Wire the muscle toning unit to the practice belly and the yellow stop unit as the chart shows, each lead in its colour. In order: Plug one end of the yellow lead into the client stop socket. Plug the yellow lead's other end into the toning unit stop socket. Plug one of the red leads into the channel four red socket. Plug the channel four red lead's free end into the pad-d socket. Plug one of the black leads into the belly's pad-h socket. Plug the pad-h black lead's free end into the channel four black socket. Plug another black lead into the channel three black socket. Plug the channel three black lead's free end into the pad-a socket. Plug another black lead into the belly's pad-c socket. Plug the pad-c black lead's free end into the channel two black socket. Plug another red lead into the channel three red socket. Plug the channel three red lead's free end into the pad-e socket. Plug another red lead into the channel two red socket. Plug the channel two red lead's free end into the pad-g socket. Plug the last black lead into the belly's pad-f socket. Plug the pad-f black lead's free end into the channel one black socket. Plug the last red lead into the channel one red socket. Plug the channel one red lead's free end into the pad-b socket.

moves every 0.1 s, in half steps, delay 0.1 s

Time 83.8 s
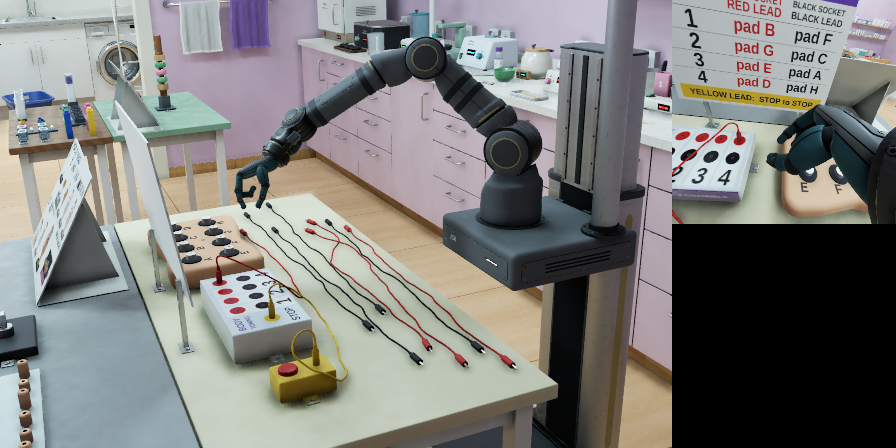C519 R450626647500580440400497497009t513524604i513555605m505536562e546557674

B507430499
B508427499
B508426500
B508427499
B507430499
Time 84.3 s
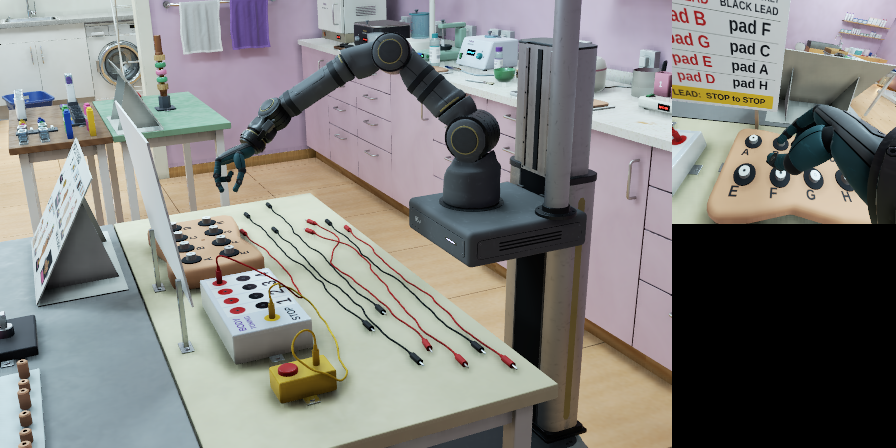C519 R433626680500580440400497497009t513524604i513555605m505536562e530557706

B506434499
B506441500
B506449500
B505458499
B503468499
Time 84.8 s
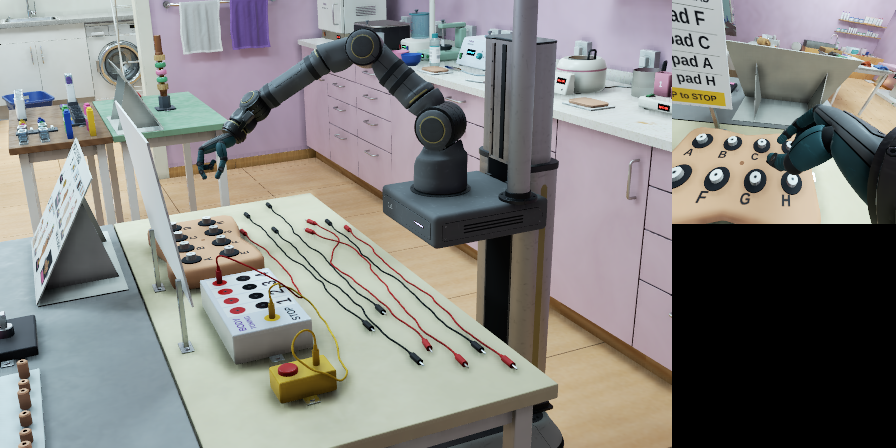C519 R419626705500580440400497497009t513524604i513555605m505536562e516557731

B502480500
B501491500
hold
hold
hold
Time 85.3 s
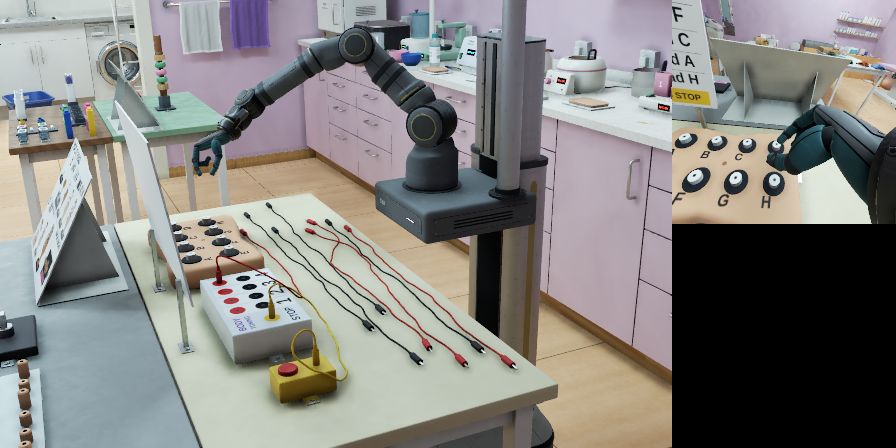C519 R417626710499580440400497497009t513524604i513555605m505536562e514557736

hold
R504498500508498502500
R510498498520496505500
R520498497540490507500
R530502495560486510500
R542508495578480515500
